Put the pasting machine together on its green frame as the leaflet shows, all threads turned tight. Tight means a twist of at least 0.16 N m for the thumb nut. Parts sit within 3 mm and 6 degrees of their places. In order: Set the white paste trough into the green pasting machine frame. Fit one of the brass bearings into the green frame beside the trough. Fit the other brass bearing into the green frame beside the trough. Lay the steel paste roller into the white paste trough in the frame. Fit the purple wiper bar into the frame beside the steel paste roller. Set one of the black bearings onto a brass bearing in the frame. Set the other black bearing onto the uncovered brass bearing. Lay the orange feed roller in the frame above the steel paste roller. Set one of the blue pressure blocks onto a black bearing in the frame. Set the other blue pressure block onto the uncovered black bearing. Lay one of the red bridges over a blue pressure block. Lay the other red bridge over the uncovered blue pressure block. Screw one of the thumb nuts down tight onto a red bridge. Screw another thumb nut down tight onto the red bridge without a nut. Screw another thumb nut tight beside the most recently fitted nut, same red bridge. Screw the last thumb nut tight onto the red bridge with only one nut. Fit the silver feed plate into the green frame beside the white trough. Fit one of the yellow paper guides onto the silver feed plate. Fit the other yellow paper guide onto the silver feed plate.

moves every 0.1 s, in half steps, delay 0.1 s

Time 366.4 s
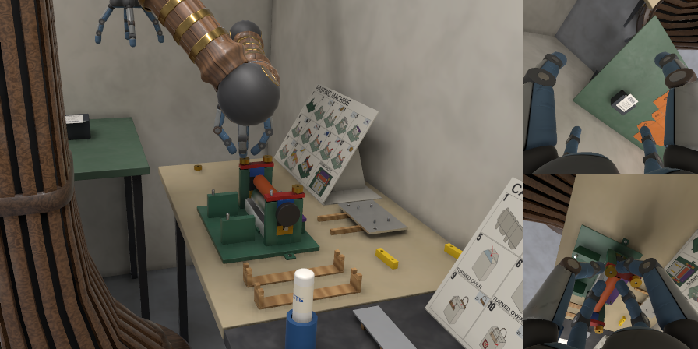C521 R491609576500600500600500500037t500472679i528500679m500528679r472500679e496552473 L383559732500600500531500405195t500610679i610500679m500390679r390500679e475470691

R461498571500470500500e558468585
R455518582501466502500e536490596
R451532586501464502500
R452540585503464500500
R454544583503464500500
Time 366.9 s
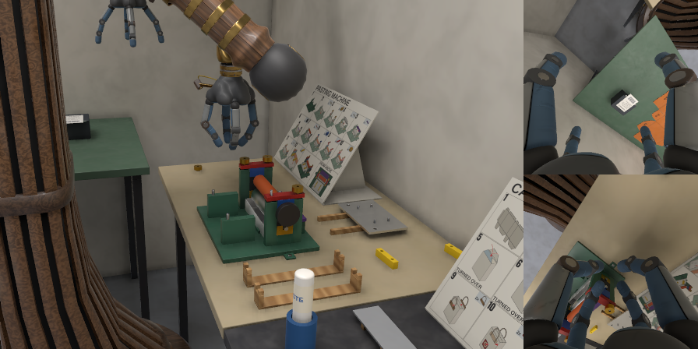C521 R480612598499600499595501530042t500469679i531500679m500530679r469500679e509546496 L383560732500600500531500405195t500610679i610500679m500390679r390500679e475470691

R455544582503464500500e498500598
R454544583503464500500e495496597
R455546585503464500500e487498597
R454546583504464499500e474510592
R454544583504464499500e465514587
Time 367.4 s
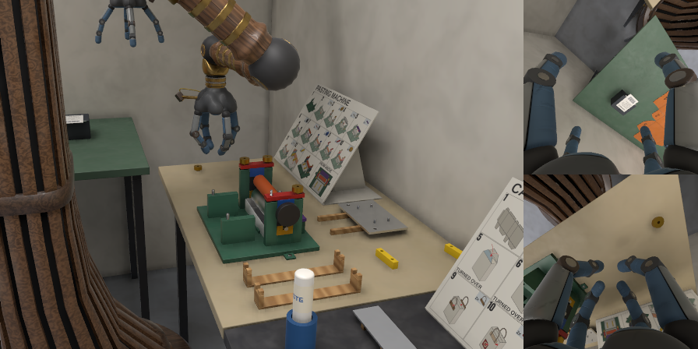C521 R468625623500600499580501561042t500469679i531500679m500531679r469500679e508547525 L383560732500600500531500405195t500610679i610500679m500390679r390500679e475470691

R454544583503464500500e465504590
R455544582503464500500e466494594
R457544581503466500500e463490591
R460544578504466499500e459490587
R469540559504474499500e463494564
